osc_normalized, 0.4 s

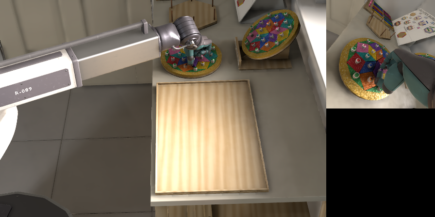R 609 544 23, 1 1 -100, 15 99 1, 0, tips 18 36 104, 19 58 104, 6 34 77, -8 29 70, -17 31 62. Camera 874 -870 1154, -19 70 -68, 97 22 -4

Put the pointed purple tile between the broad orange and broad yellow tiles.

[-0.004, 0.005, -0.022, 0.000, 0.000, 0.000, 0.99, 0.000, 0.000, 0.000, 0.000, 0.000, 0.000, 0.000, 0.000, 0.000, 0.000, 0.000, 0.000, 0.000, 0.000, 0.000]
